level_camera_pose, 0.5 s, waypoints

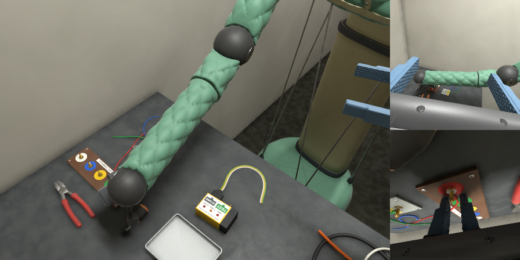R -224 783 504, -34 79 51, -80 5 -60, 17. L 251 314 380, -88 7 47, 48 11 87, 110. Camera 1585, 0 73 68, 100 0 0
R444696376466579551420505440017 L563579345412507547548511587110

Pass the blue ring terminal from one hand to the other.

R444689374466579551420505440024 L554587350412507547548511587051
